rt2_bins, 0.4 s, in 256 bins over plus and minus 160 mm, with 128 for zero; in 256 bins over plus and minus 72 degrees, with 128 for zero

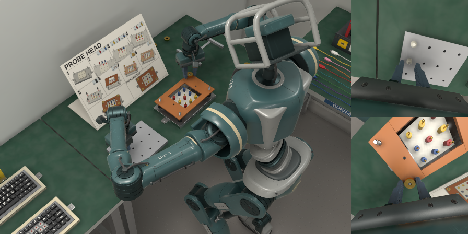R 428 -89 74, 0 0 -100, 38 92 0, 33. L 361 360 53, 0 0 -100, 0 -100 0, 28. Base. Camera -385 871 1357, 43 -45 -78, -74 -68 -1

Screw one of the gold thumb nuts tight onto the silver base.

0 128 128 128 129 128 214 179 128 128 128 128 128 128 190 128 128 128
